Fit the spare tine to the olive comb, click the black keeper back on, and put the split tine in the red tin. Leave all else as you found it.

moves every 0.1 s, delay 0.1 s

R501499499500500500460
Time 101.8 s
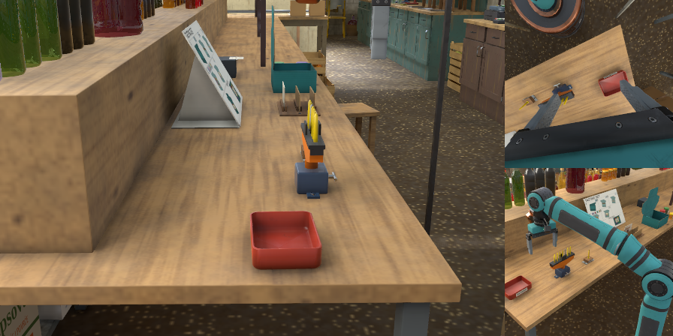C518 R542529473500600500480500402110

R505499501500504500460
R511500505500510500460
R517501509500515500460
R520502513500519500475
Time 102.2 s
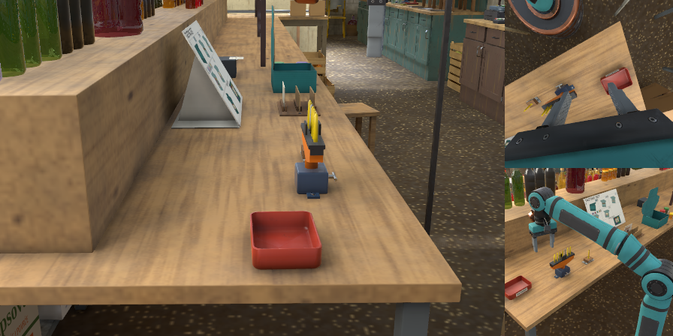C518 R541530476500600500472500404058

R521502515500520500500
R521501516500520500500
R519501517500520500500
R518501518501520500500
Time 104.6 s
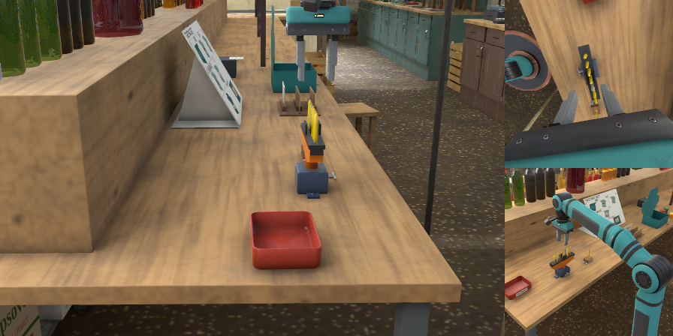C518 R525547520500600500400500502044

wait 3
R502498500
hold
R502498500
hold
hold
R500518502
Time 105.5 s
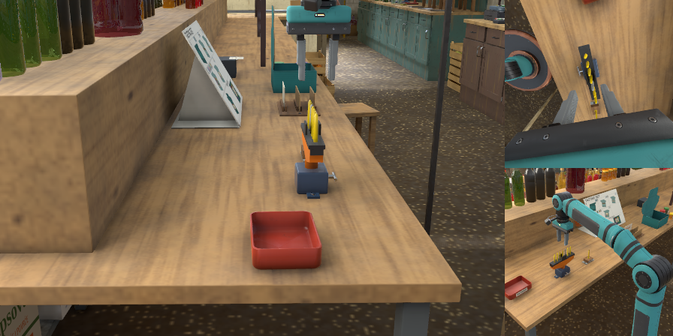C518 R525547520500600500400500502044

R498537504
R498552505
R499553503
R501543501
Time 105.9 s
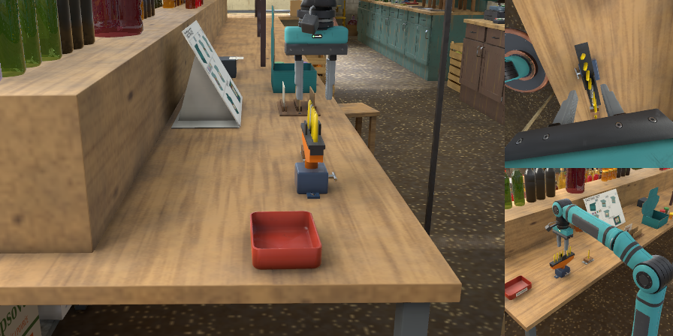C518 R524559521500600500400500502044

R501529500
R501513500
hold
hold
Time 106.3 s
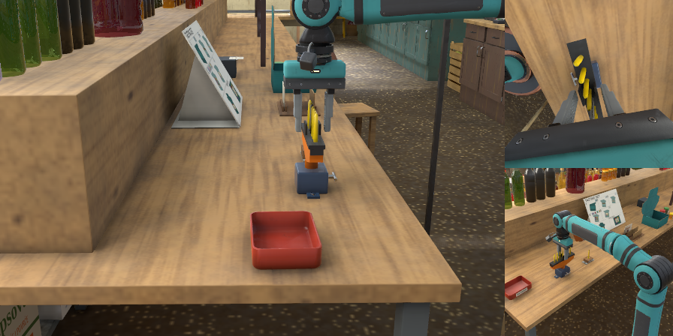C518 R524572522500600500400500502044

R502499500500500500471
hold
hold
hold
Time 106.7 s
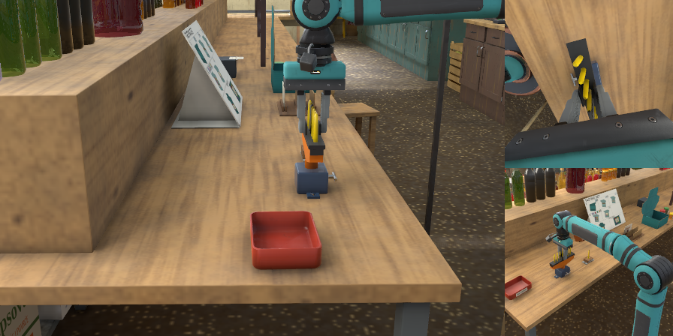C518 R524572522500600500400500502029

R501497500
R501492500
R501484500
R501472500
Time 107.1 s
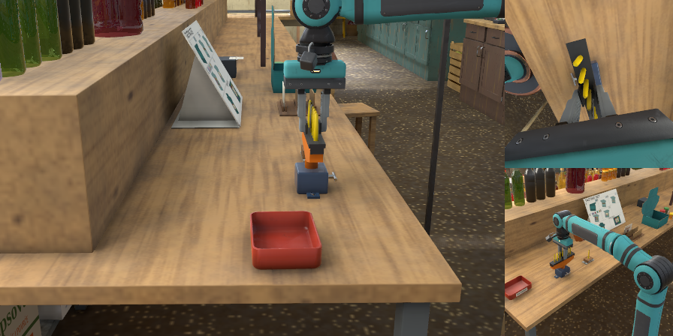C518 R524571522500600500400500502029

R501460500
R501456500
R501460500
R501474500
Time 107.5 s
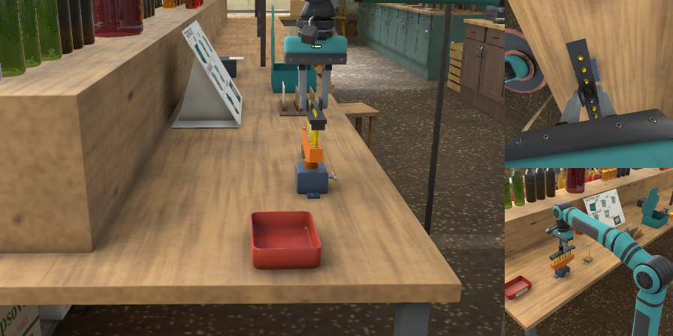C518 R524559522500600500400500502029

hold
hold
hold
hold
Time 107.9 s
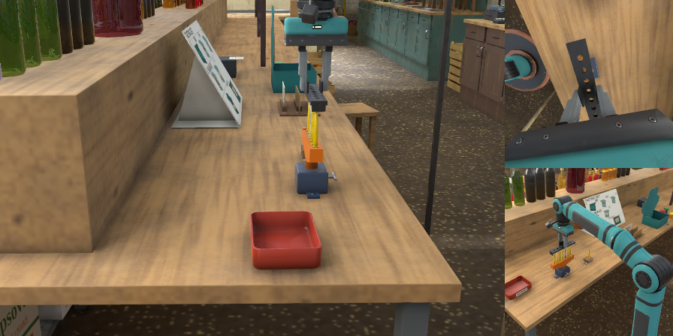C518 R524552522500600500400500502029

R520496500
R539495500
R552504500
R550520500
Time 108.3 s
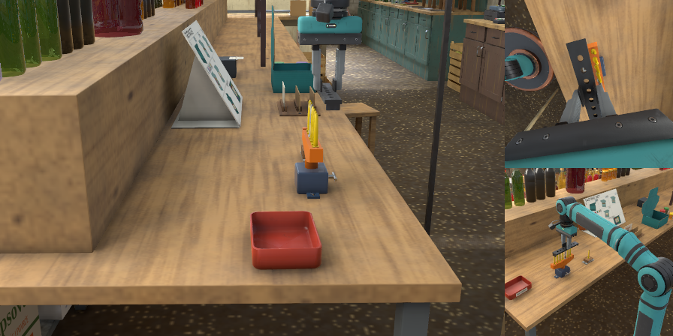C518 R533552522500600500400500502029

R538540501
R526552500
R515559500500499500500
R509561499
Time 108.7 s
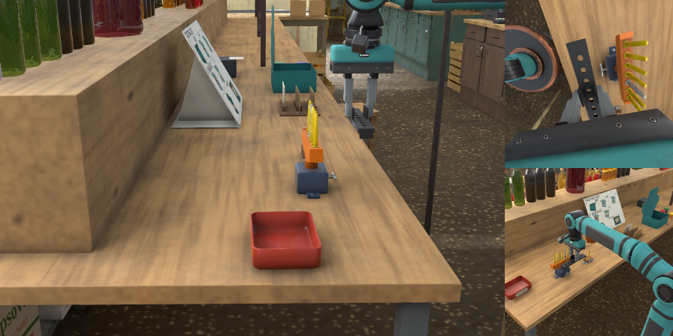C518 R546568522500600500400500502029

R506560500
R504556500
R503543500
R502529500500500500513
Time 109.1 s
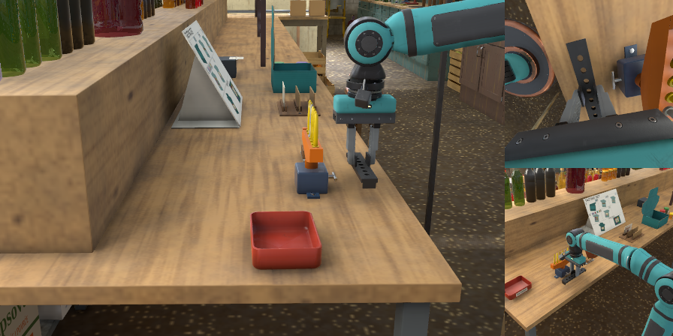C518 R548591522500600500400500501029

R501514500
hold
hold
hold
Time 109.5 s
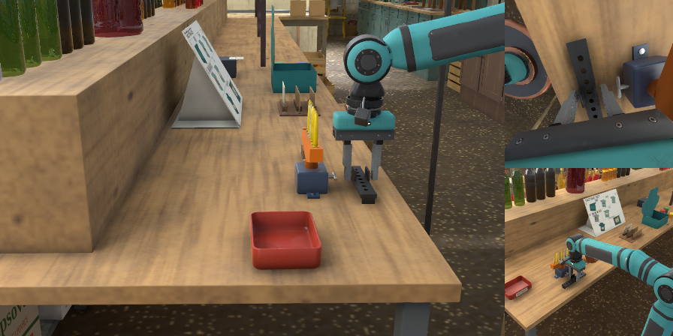C518 R548597522500600500400500501042

hold
R501482499
R501464500
R500449500
R499444501
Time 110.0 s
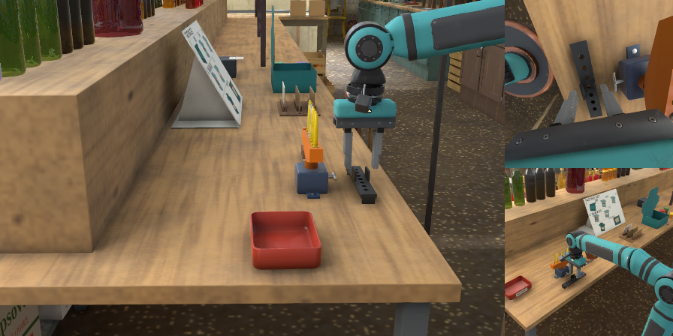C518 R548588521500600500400500501042

R497442501
R495442501
R491444502
R485446503500500500480
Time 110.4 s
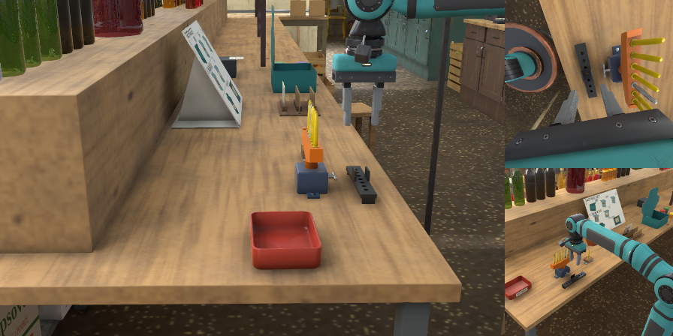C518 R546566522500600500400500501042

R474455506
R463467508
R453486510
R452504510
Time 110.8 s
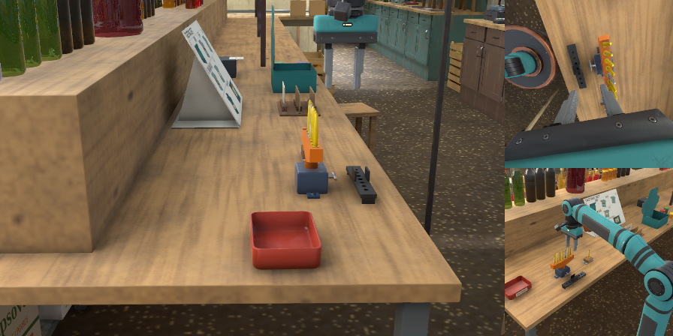C518 R535551524500600500400500501042

R466524507
R484537504
R498535501
R501525500
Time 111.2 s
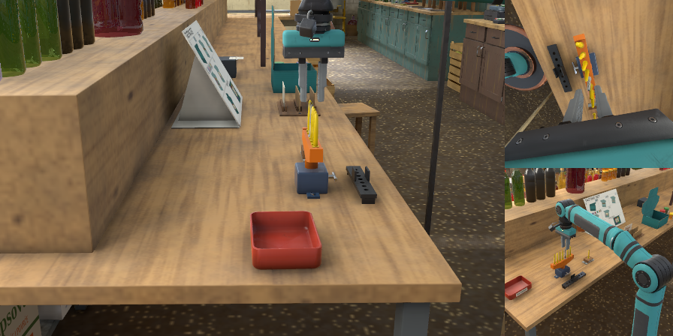C518 R524560527501600500400501501022

R501512500
hold
R501500500
R501499500500500500478
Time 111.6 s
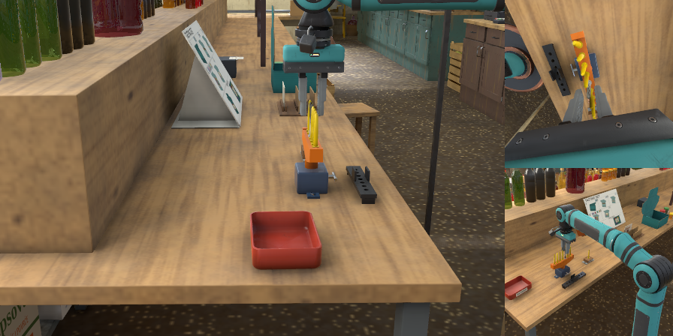C518 R524565527500600500400500501022

hold
R501499500
hold
R501498500
R501491500
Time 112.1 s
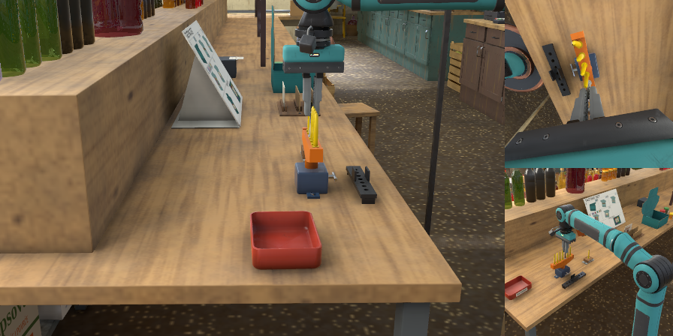C518 R524565527500600500400500501005

R501483500
R501476500
R501474500
R501482500
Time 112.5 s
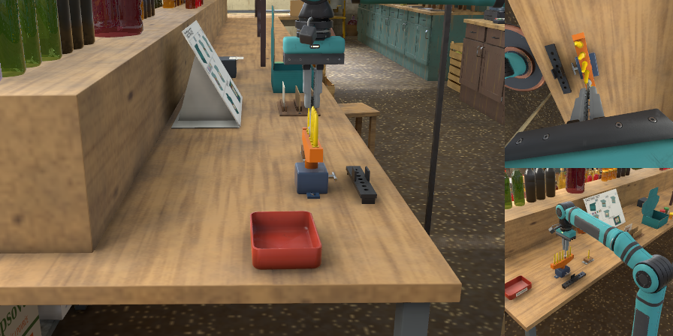C518 R524559527500600500400500501005

hold
hold
hold
R485501500503500500500
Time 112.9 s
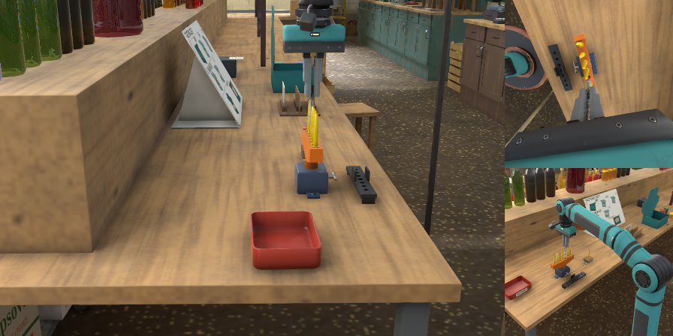C518 R524556527500600500400500501005

R470506501506501500500
R464516501512500500500
R470522501517500501500
R476524501520500502500
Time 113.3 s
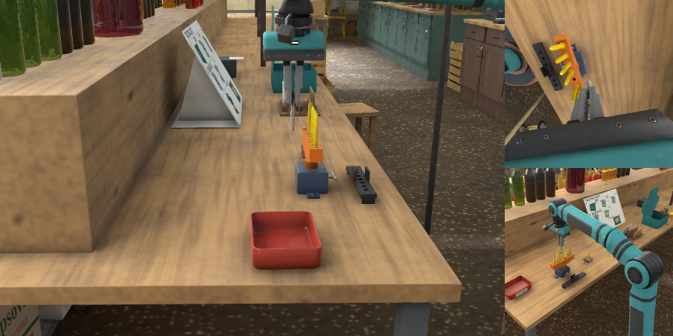C518 R513560528501599510400501501005

R477526501521500502500
R476526501521500503500
R476527500520500503500
R477526499520500504500
